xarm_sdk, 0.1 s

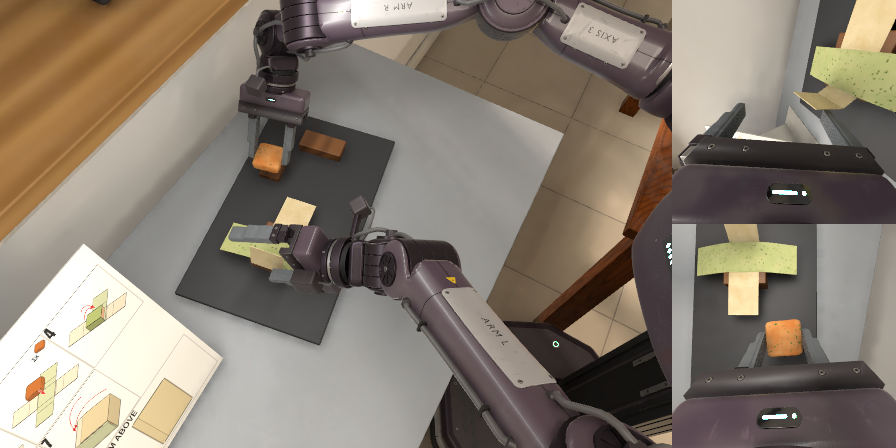R 690 -297 82, 11 49 -87, 98 -21 0, 50. L 678 -70 134, 88 -22 -42, -41 10 -91, 110. Base. Camera 574 264 835, -1 -49 -87, -100 -4 3
right.set_servo_cartesian([690.1, -296.8, 82.4, 179.8, -30.0, 77.8])
right.set_gripper_position(387)
left.set_servo_cartesian([678.2, -69.6, 134.2, -115.0, 0.0, -104.3])
left.set_gripper_position(850)
base.move(0.0, 0.0, 0.0)

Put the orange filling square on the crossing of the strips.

right.set_servo_cartesian([682.2, -264.4, 102.4, 179.9, -30.1, 76.5])
right.set_gripper_position(369)
left.set_servo_cartesian([678.3, -69.3, 134.2, -115.0, 0.0, -104.3])
base.move(0.1, 0.1, 0.0)
